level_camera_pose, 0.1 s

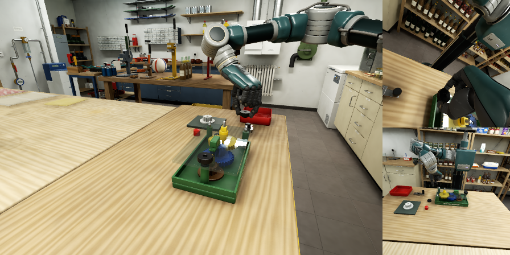R 158 178 561, 0 100 0, 78 0 -62, 12, tips 16 29 124, 15 67 125, 6 45 63, -10 43 56, -22 42 51. Base. Camera 290, 0 37 93, 100 1 0
R539544390500600500578500438012t500500500i500500500m500500500r500500500l500500500 B500500500

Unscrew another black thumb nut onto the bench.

R540550394500600500543500410000t501515495i502484495
